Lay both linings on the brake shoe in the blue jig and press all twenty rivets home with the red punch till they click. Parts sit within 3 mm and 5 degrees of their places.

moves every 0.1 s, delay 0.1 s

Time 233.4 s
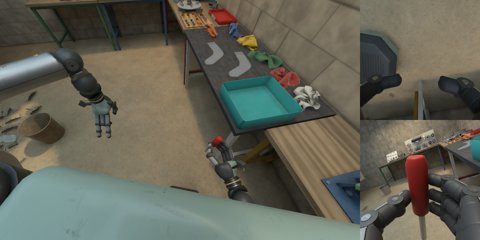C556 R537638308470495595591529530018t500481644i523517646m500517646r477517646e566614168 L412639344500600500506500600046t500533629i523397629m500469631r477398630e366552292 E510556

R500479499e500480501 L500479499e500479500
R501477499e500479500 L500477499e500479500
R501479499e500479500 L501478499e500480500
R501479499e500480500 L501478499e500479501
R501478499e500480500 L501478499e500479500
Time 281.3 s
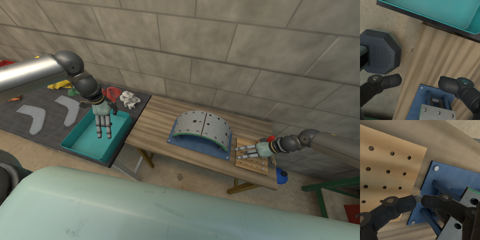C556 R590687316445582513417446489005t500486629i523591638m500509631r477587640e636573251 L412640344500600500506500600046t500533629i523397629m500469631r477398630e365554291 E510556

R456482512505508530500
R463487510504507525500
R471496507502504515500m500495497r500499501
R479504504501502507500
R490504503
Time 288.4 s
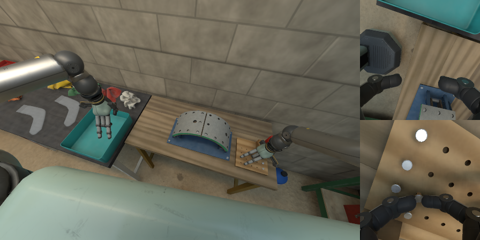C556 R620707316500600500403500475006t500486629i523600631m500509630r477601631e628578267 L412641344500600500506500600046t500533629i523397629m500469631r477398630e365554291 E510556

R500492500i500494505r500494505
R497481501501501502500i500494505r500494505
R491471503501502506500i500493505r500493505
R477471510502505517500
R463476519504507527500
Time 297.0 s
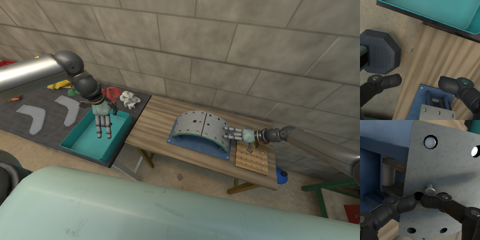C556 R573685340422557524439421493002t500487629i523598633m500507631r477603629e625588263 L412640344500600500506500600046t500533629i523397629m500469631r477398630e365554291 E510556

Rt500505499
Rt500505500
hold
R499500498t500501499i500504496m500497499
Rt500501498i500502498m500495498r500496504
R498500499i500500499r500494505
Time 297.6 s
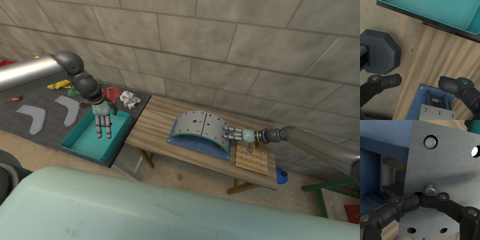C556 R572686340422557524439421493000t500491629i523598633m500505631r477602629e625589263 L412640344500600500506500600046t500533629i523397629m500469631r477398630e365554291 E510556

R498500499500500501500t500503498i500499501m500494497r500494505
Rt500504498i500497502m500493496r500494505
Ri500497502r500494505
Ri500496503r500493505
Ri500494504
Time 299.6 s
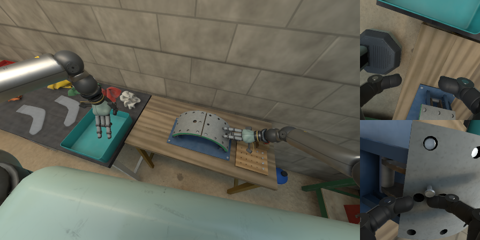C556 R572686340421557524440420493012t500484628i523599632m500514629r477600632e625589263 L412640344500600500506500600046t500533629i523397629m500469631r477398630e365554291 E510556

R508492499498497500500t500495501i500504497m500505502r500503497
R510491497497495500500t500494501i500504497m500506502
R508492495496493500500t500496501r500504497
R502493495495493501500
R498495494495492501500r500503497
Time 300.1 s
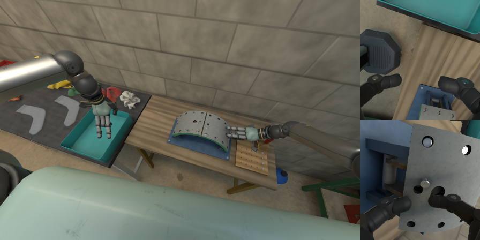C556 R576682339419558514441420492022t500479629i523603629m500519630r477601631e623585270 L412640344500600500506500600046t500533629i523397629m500469631r477398630e365554291 E510556

R497496494495492500500r500501499
R496496494495493500500
R495497494495493501500
R497498495497495501500
R499498498499498500500
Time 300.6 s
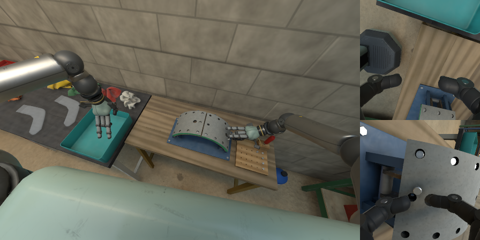C556 R574681335418557498444418491023t500479629i523603629m500519630r477603629e618583278 L412640344500600500506500600046t500533629i523397629m500469631r477398630e365554291 E510556

hold
hold
hold
R500500498501501499500
R500500498502502499500
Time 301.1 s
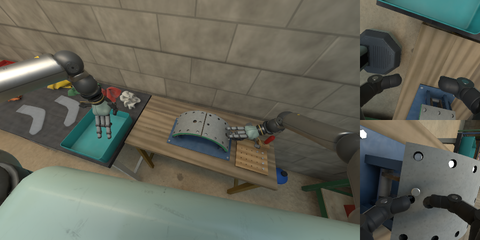C556 R574680335418557497443418491023t500479629i523603629m500519630r477603629e618582278 L412640344500600500506500600046t500533629i523397629m500469631r477398630e365554291 E510556

R500501497502503499500
R500501497502503499500
R500500497502502499500
R500500498502502499500
R500501498502503499500
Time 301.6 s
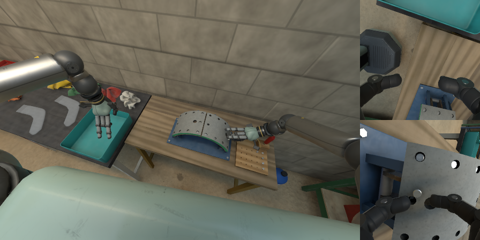C556 R574681335419559503441420491023t500479629i523603629m500519630r477603629e622583273 L412640344500600500506500600046t500533629i523397629m500469631r477398630e365554291 E510556

R500500498502503499500
R500500498502503498500
R499501498502502498500
R498502498
R496502500501501500500
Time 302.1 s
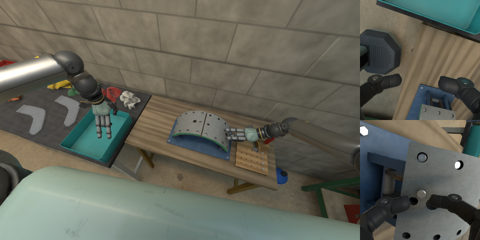C556 R574682334421561508438422491023t500479629i523603629m500519630r477603629e625583269 L412640344500600500506500600046t500533629i523397629m500469631r477398630e365554291 E510556

hold
R499500499
hold
hold
hold
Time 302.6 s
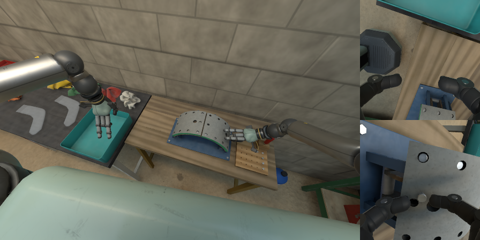C556 R573683335421561509438422491023t500479629i523603629m500519630r477603629e625584268 L412640344500600500506500600046t500533629i523397629m500469631r477398630e365554291 E510556

hold
hold
hold
hold
hold
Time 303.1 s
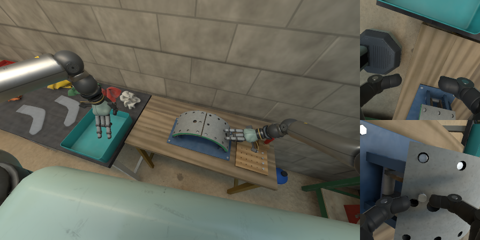C556 R573683335421561509438422491023t500479629i523603629m500519630r477603629e625584268 L412640344500600500506500600046t500533629i523397629m500469631r477398630e365554291 E510556

hold
hold
hold
hold
hold
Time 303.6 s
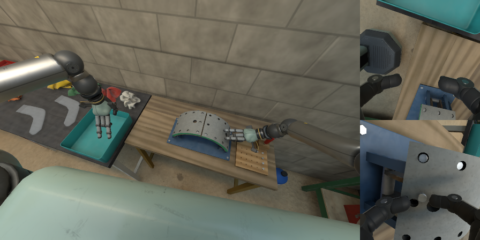C556 R573683335421561509438422491023t500479629i523603629m500519630r477603629e625584268 L412640344500600500506500600046t500533629i523397629m500469631r477398630e365554291 E510556

hold
hold
hold
hold
hold
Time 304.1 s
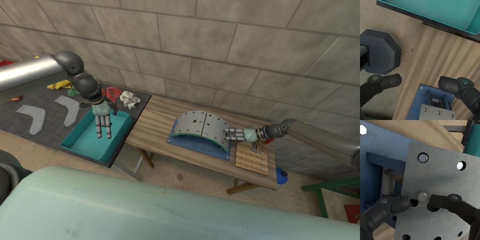C556 R573683335421561509438422491023t500479629i523603629m500519630r477603629e625584268 L412640344500600500506500600046t500533629i523397629m500469631r477398630e365554291 E510556

hold
hold
hold
hold
hold
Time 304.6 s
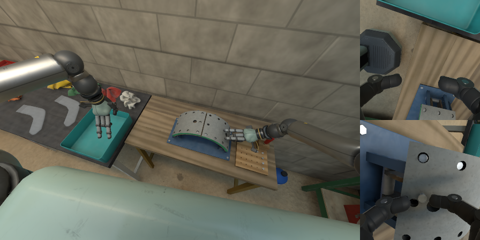C556 R573683335421561509438422491023t500479629i523603629m500519630r477603629e625584268 L412640344500600500506500600046t500533629i523397629m500469631r477398630e365554291 E510556

hold
hold
hold
hold
hold
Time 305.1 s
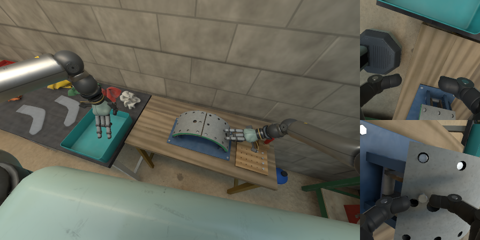C556 R573683335421561509438422491023t500479629i523603629m500519630r477603629e625584268 L412640344500600500506500600046t500533629i523397629m500469631r477398630e365554291 E510556

hold
hold
hold
hold
hold
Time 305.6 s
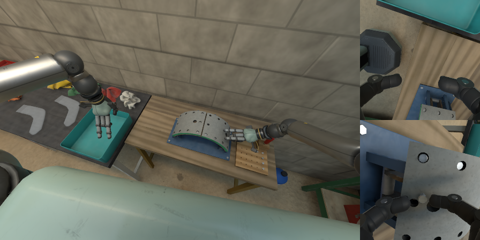C556 R573683335421561509438422491023t500479629i523603629m500519630r477603629e625584268 L412640344500600500506500600046t500533629i523397629m500469631r477398630e365554291 E510556

hold
hold
hold
hold
hold
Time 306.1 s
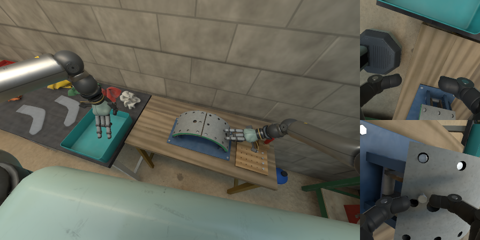C556 R573683335421561509438422491023t500479629i523603629m500519630r477603629e625584268 L412640344500600500506500600046t500533629i523397629m500469631r477398630e365554291 E510556

hold
hold
R498498499
R497497500
R497498501
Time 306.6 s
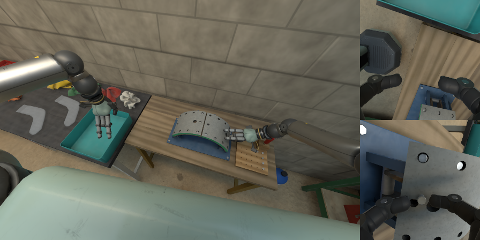C556 R572682335421561509438422491023t500479629i523603629m500519630r477603629e625584268 L412640344500600500506500600046t500533629i523397629m500469631r477398630e365554291 E510556

R497500500
R498500499
hold
R500499499
hold
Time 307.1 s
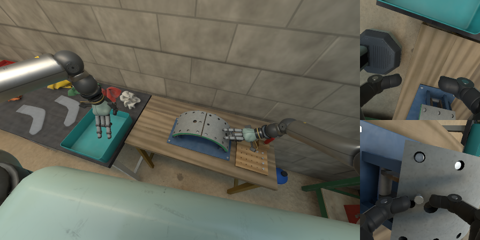C556 R571682335421561509438422491023t500479629i523603629m500519630r477603629e625584268 L412640344500600500506500600046t500533629i523397629m500469631r477398630e365554291 E510556

hold
hold
hold
hold
hold
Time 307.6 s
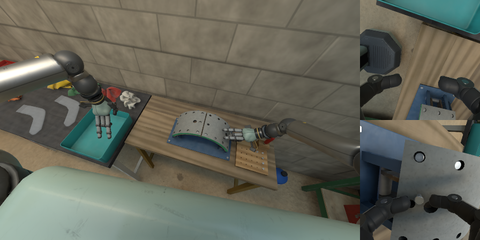C556 R571682335421561509438422491023t500479629i523603629m500519630r477603629e624584268 L412640344500600500506500600046t500533629i523397629m500469631r477398630e365554291 E510556

hold
hold
hold
hold
hold
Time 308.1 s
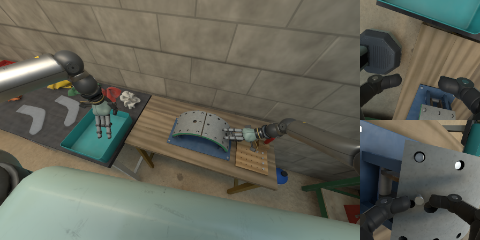C556 R571682335421561509438422491023t500479629i523603629m500519630r477603629e624584268 L412640344500600500506500600046t500533629i523397629m500469631r477398630e365554291 E510556

hold
hold
Rt500503500m500498500
R499500499t500505500m500495500
R500499499t500505500
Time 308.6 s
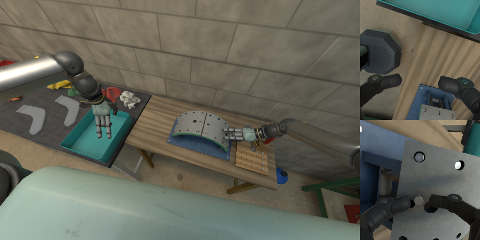C556 R571682335421561509438422491021t500480629i523603629m500518631r477603629e624584269 L412640344500600500506500600046t500533629i523397629m500469631r477398630e365554291 E510556

Rt500504500m500495500
Rt500503500m500495500
Rt500498500m500495500
Rm500495500
Rm500495500
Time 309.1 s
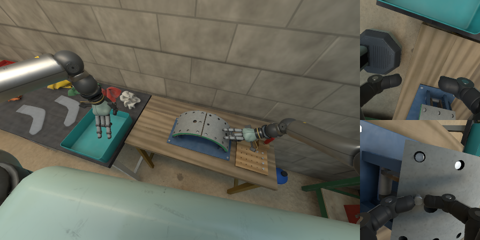C556 R571682335421561509438422491010t500483629i523603629m500511631r477603629e624584268 L412640344500600500506500600046t500533629i523397629m500469631r477398630e365554291 E510556

Rm500498500
Rt500503499i500499501m500498498r500499501
Rt500505498i500496503m500495497r500494505
Rt500505498i500493506m500495497
Ri500494505r500494505
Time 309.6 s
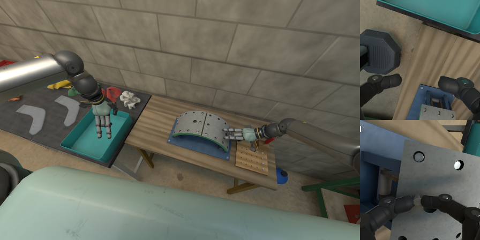C556 R571682335421561509438422491007t500484628i523600631m500508630r477600632e625584269 L412640344500600500506500600046t500533629i523397629m500469631r477398630e365554291 E510556

Ri500494505r500494505
R501499499i500494504r500494505
Ri500496503
Rm500495498r500499501
R501499498i500497502
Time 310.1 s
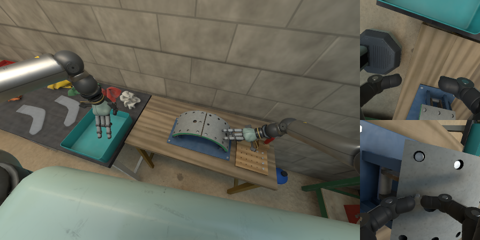C556 R572682335421561509438422491006t500485628i523592638m500508630r477592638e625584269 L412640344500600500506500600046t500533629i523397629m500469631r477398630e365554291 E510556

Ri500499501
R501499498t500503499
R502499498
Ri500501499
R500499499
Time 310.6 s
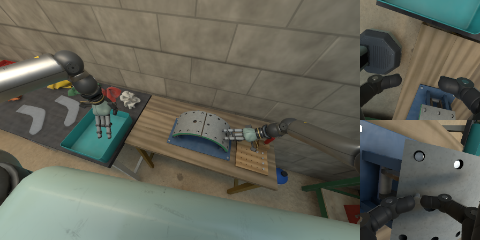C556 R572682335421561509438422491006t500485629i523591638m500508630r477592638e625584268 L412640344500600500506500600046t500533629i523397629m500469631r477398630e365554291 E510556

R500499498
hold
hold
hold
hold
R501499498
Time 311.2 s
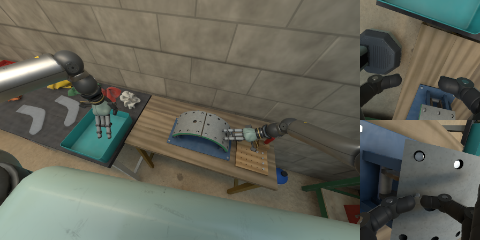C556 R572682335421561509438422491006t500485629i523588640m500508630r477592638e625583268 L412640344500600500506500600046t500533629i523397629m500469631r477398630e365554291 E510556

hold
R502499499
hold
hold
Rt500504499m500494497
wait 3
R501498499495504501500
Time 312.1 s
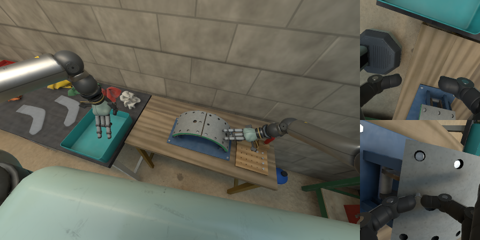C556 R572682335421561509438422491005t500485630i523588640m500508631r477592638e625583268 L412640344500600500506500600046t500533629i523397629m500469631r477398630e365554291 E510556

R501498499489508501500
R501499499487510502500
R501499498489509502500
R501499498498502500500
R501499498508494499500t500505496i500503498m500492495r500499500
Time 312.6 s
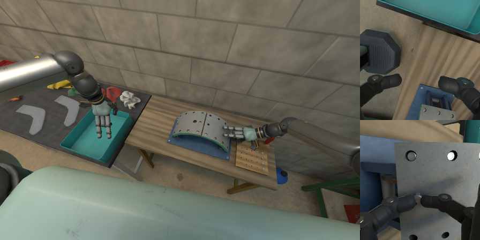C556 R572682335421561509440421511005t500485630i523588640m500508631r477592638e624585268 L412640344500600500506500600046t500533629i523397629m500469631r477398630e365554291 E510556

R502499498512490498500i500502499r500498501
R502498498513490498500
R502498498513490499500
R502498499513490499500i500499500m500492496r500502499
R502498499514490498500t500505497i500500499m500493497r500504497
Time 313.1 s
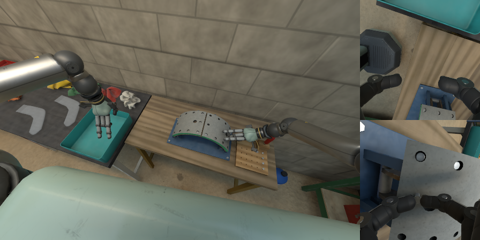C556 R573682335421561509439423482005t500485630i523589640m500508631r477586642e625583269 L412640344500600500506500600046t500533629i523397629m500469631r477398630e365554291 E510556

R502498499512492498500
R502498500503498500500i500497501r500505496
R501498500493505501500i500495503
R501498500489509501500
R501498499489509501500
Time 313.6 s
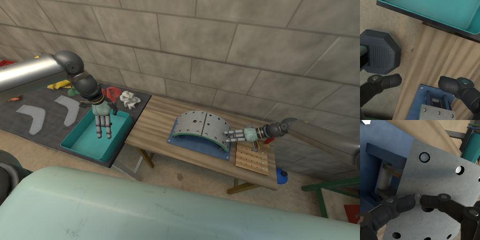C556 R573681335421561509439423483005t500485630i523585641m500507631r477586642e625583268 L412640344500600500506500600046t500533629i523397629m500469631r477398630e365554291 E510556

R501498499493506501500
R501499499
hold
hold
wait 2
R500500499
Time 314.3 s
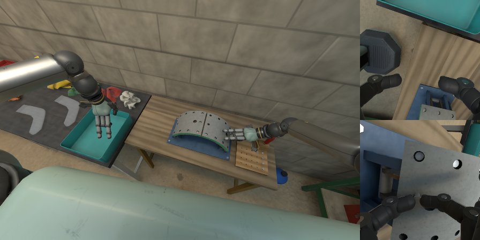C556 R573681335421561509439421491005t500485630i523584642m500507631r477587642e625584268 L412640344500600500506500600046t500533629i523397629m500469631r477398630e365554291 E510556

hold
R499500498
R499500498
R499500499
R499500499
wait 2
Rt500503498m500497498r500503498
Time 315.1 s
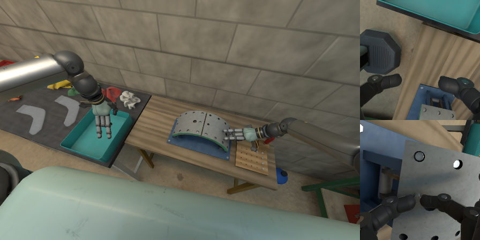C556 R572682335421561509439422491005t500485630i523584642m500508631r477586642e625584268 L412640344500600500506500600046t500533629i523397629m500469631r477398630e365554291 E510556

Rt500500501m500499500r500501500
Rt500499500m500501500
hold
Rt500498500m500502500
Rt500497500i500501499m500502500
Rt500494500i500502499m500506500r500501500
Rt500493499i500510494m500510499r500508494
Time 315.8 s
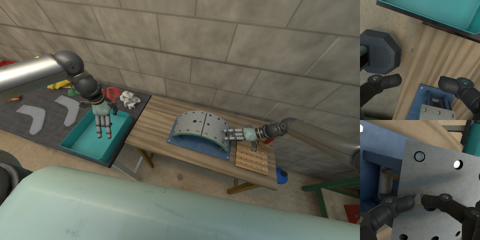C556 R572682335421561509439422491009t500483630i523584642m500510631r477587641e625584268 L412640344500600500506500600046t500533629i523397629m500469631r477398630e365554291 E510556

Rt500494499i500512492m500510499r500508494
Rt500497499i500513491r500506496
Rt500500499i500509493m500503500r500512491
Rt500501500i500506495r500510492
Rr500508493
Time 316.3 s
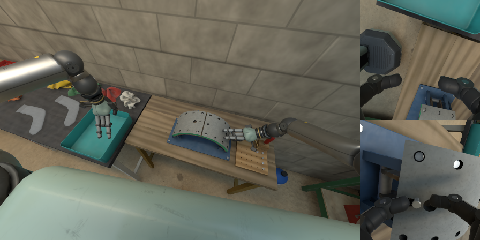C556 R572682335421561509439422491025t500478629i523600632m500520631r477597634e625584268 L412640344500600500506500600046t500533629i523397629m500469631r477398630e365554291 E510556

Ri500504496
Ri500504496
hold
hold
hold
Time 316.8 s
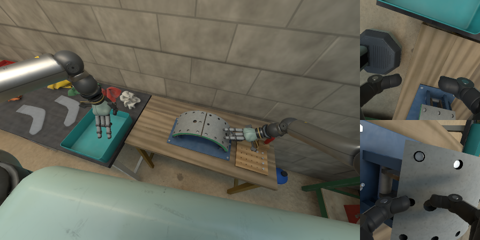C556 R572682335421561509439422491024t500478629i523599632m500520631r477602629e625584268 L412640344500600500506500600046t500533629i523397629m500469631r477398630e365554291 E510556

R502498498
R507494498
R510492498
R510492498
R507494498
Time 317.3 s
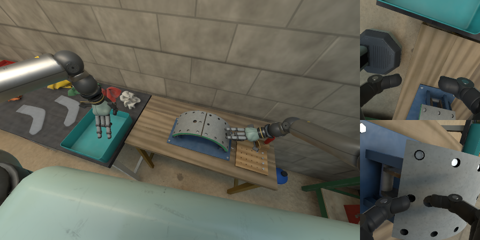C556 R575680335421561509439422491024t500478629i523599632m500520631r477602629e626582267 L412640344500600500506500600046t500533629i523397629m500469631r477398630e365554291 E510556

R503496498
hold
R500499499
hold
R507497498499501499500t500501499i500503497m500498499
R519494495498504496500t500503499i500501499m500495498r500497503
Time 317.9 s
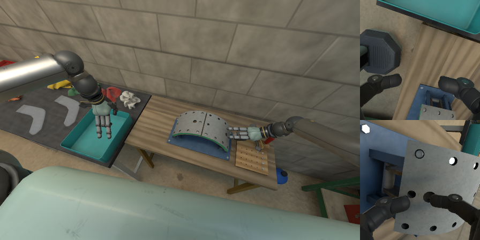C556 R577678335421561509439422491024t500478629i523599632m500520631r477602629e627581267 L412640344500600500506500600046t500533629i523397629m500469631r477398630e365554291 E510556

R530498493495509491500t500501500i500503497m500499500r500501500
R535510490490515484500t500502499i500503498m500497499r500498502
R537520489488520479500t500500501m500501501r500501499
R538524488487522478500i500504496
R538524489487522478500e503496498
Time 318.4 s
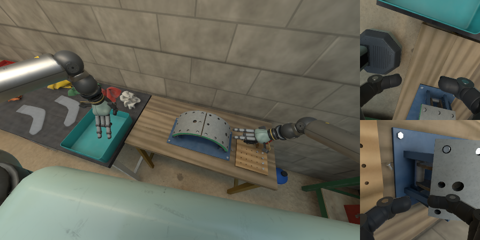C556 R594684331443581516422441520020t500480629i523600631m500517630r477601630e633577258 L412640344500600500506500600046t500533629i523397629m500469631r477398630e365554291 E510556

R538524490487521477500
R538523491487521477500
R536524491487521478500
R533523492488519480500
R526520493491515484500
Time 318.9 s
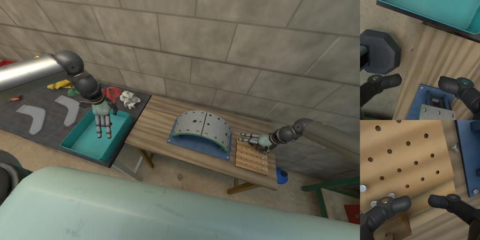C556 R616698326486599507423485562021t500480629i523602629m500518630r477601630e629579264 L412640344500600500506500600046t500533629i523397629m500469631r477398630e365554291 E510556

R516519495494510489500
R507518497497504495500
R502513498499501498500
R500506499
hold
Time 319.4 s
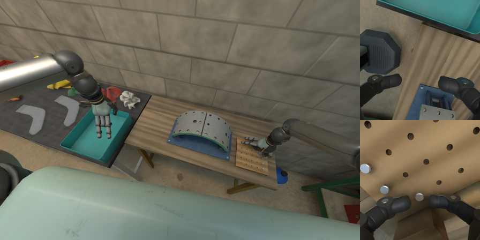C556 R623707324500600500430500572021t500480629i523602629m500518630r477601630e624584269 L412640344500600500506500600046t500533629i523397629m500469631r477398630e365554291 E510556

hold
hold
Rt500504499m500497500
R500500499t500506499m500495500
hold
Rt500504500m500495500
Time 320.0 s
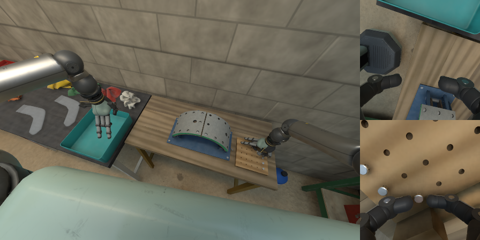C556 R622707324500600500430500572013t500484629i523602629m500514630r477601630e624584269 L412640344500600500506500600046t500533629i523397629m500469631r477398630e365554291 E510556

Rt500503500m500495500
Rt500503500m500495500
Rt500504500m500495500
Rt500500499m500498499r500501499
R500499498t500502498i500497503m500495497r500499501
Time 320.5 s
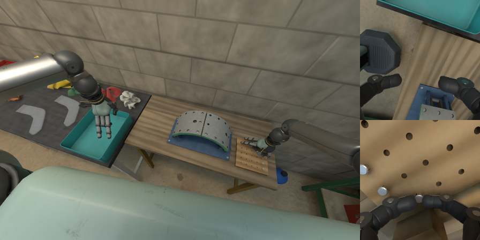C556 R622707324500600500430500572006t500486630i523602629m500510631r477601631e624584269 L412640344500600500506500600046t500533629i523397629m500469631r477398630e365554291 E510556

R500498498i500495505r500496503
R500496499t500503498i500494505m500495497r500495504
R500492500i500494505m500495498r500495504
R498482500501499501500i500494504r500494505
R493473501503497504500i500494505r500494504
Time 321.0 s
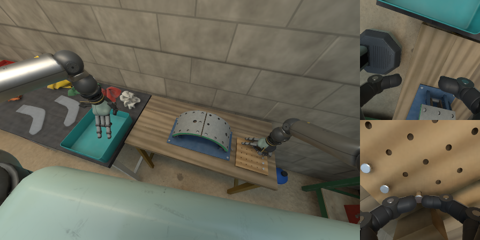C556 R622703324499600500430499571006t500486629i523595636m500510631r477595636e626582267 L412640344500600500506500600046t500533629i523397629m500469631r477398630e365554291 E510556

R481473503508491511500i500494504m500495497r500497502
R469478507514484517500e516488478
R463481509517481520500i500498501r500498501e512493480
R461482510517481521500i500498501r500497502e507499485
R461483511517481522500e503502491
